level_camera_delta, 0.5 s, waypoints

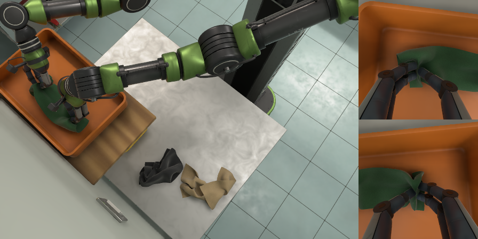R -460 949 407, -25 92 -29, -75 1 66, 0, tips 0 -12 143, 12 7 144, -12 2 145. L -338 950 300, -24 93 -29, -75 1 66, 0, tips 0 8 146, 12 -10 147, -12 -9 147. Base. Camera 2141, 0 96 28, 100 0 0

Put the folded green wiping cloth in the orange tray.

R496502496500500500500t500521489i500487494m500483491 L497502496500500500499t500473484i500521489m500521489 B500500500
